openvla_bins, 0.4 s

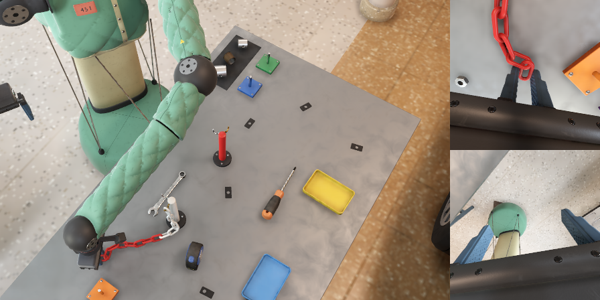R -554 -66 1238, -1 47 88, -89 40 -22, 110. L -361 308 1403, -1 48 88, -6 88 -48, 20. Base. Camera 1397, 1 -47 -88

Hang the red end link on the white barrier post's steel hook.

128 128 128 128 128 128 255 132 115 112 129 110 94 0 128 128 128
